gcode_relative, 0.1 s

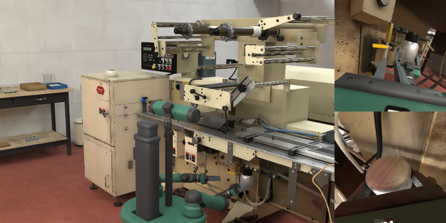R 704 -139 514, 58 -61 54, 72 69 0, 98. L 617 74 507, 74 -67 0, -67 -74 0, 24. Base. Camera -1600 -1816 1622, 65 73 -20, 75 -66 0

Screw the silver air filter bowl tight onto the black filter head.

T1 G91 G1 X0.3 Y0.3 Z0.1 A0.0 B0.0 C0.0 S88.7
